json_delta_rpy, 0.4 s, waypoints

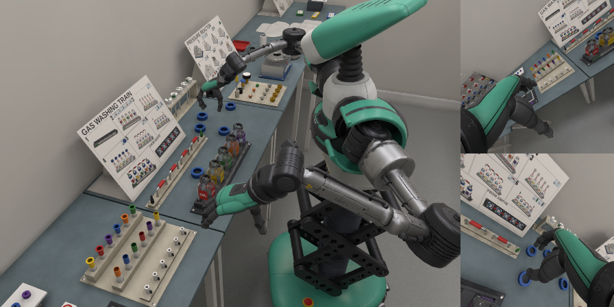R 475 -293 157, -1 1 -100, 93 -37 -1, 51, tips 15 13 125, 23 79 125, 6 80 125, -10 40 66, -21 39 60. L 377 433 298, -1 0 -100, -94 34 1, 96, tips 15 12 123, 21 -106 124, 4 -106 125, -13 -107 122, -28 -104 102. Base. Camera 376 967 908, 2 -79 -62, -100 -1 -2

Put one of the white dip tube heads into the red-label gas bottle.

{"right": {"position": {"x": 80.7, "y": -79.3, "z": 0.0}, "rotation": {"roll": 0.0, "pitch": -0.2, "yaw": 0.0}, "grip": 0.47, "thumb": {"thumb_x": -0.4, "thumb_y": 5.6, "thumb_z": -0.5}, "index": {"index_x": 0.0, "index_y": -4.3, "index_z": 0.0}, "middle": {"middle_x": 0.0, "middle_y": -4.1, "middle_z": 0.5}, "ring": {"ring_x": 0.0, "ring_y": 0.1, "ring_z": -0.6}, "little": {"little_x": 0.1, "little_y": -0.5, "little_z": 0.2}}, "left": {"position": {"x": 0.2, "y": -0.2, "z": 0.0}, "rotation": {"roll": 0.0, "pitch": 0.0, "yaw": 0.2}}, "base": {"forward": -0.3, "left": 0.2, "turn_left": 0.0}}
